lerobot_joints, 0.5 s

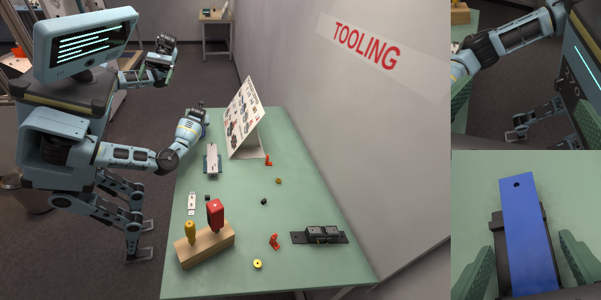R joints 83 -1 -61 72 -116 64 -23, 546 165 883, 12 66 -74, 99 -17 0, 70. L joints 98 29 -34 112 -53 89 -19, 349 58 1215, -40 -76 -52, -91 40 11, 110. Torso joints 421. Base. Camera 435 -866 1590, 19 73 -66, 97 -24 1
{"right_j1.pos": 82.6, "right_j2.pos": -0.7, "right_j3.pos": -61.2, "right_j4.pos": 72.2, "right_j5.pos": -115.8, "right_j6.pos": 64.0, "right_j7.pos": -22.7, "right_grip.pos": 64, "left_j1.pos": 98.0, "left_j2.pos": 29.5, "left_j3.pos": -33.9, "left_j4.pos": 111.5, "left_j5.pos": -52.9, "left_j6.pos": 88.8, "left_j7.pos": -18.6, "left_grip.pos": 100, "t1.pos": 421.1, "forward.pos": 0.0, "left.pos": 0.0, "turn_left.pos": 0.0}

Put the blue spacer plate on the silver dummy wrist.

{"right_j1.pos": 82.6, "right_j2.pos": -0.7, "right_j3.pos": -61.2, "right_j4.pos": 72.3, "right_j5.pos": -115.9, "right_j6.pos": 63.9, "right_j7.pos": -22.7, "right_grip.pos": 30, "left_j1.pos": 98.0, "left_j2.pos": 29.5, "left_j3.pos": -33.9, "left_j4.pos": 111.5, "left_j5.pos": -52.9, "left_j6.pos": 88.8, "left_j7.pos": -18.6, "left_grip.pos": 100, "t1.pos": 421.1, "forward.pos": 0.1, "left.pos": 0.1, "turn_left.pos": 0.0}
